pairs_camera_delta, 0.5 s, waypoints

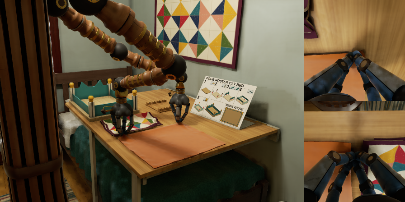R -172 178 1511, -1 96 29, 23 -28 93, 0, tips 0 -9 178, 8 2 180, -4 5 181, -16 2 176. L 177 120 1719, -2 96 28, 23 -27 93, 4, tips 0 6 182, 6 -6 182, 0 -18 179, -11 0 181. Base. Camera 645, 2 -96 -29

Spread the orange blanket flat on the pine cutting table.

R: position x=-3 y=+1 z=+1 rotation rx=+0.2 ry=+0.0 rz=+0.2 thumb thumb_x=+0 thumb_y=+24 thumb_z=-17 index index_x=-39 index_y=-2 index_z=-31 middle middle_x=+5 middle_y=-40 middle_z=-30 ring ring_x=+29 ring_y=-1 ring_z=-21 | L: position x=+0 y=+0 z=+4 rotation rx=+0.3 ry=+0.0 rz=-0.2 grip=-4 thumb thumb_x=+0 thumb_y=-32 thumb_z=-20 index index_x=-44 index_y=+6 index_z=-32 middle middle_x=+0 middle_y=+36 middle_z=-25 ring ring_x=+40 ring_y=+0 ring_z=-32 | base forward=+0 left=+0 turn_left=+0.0
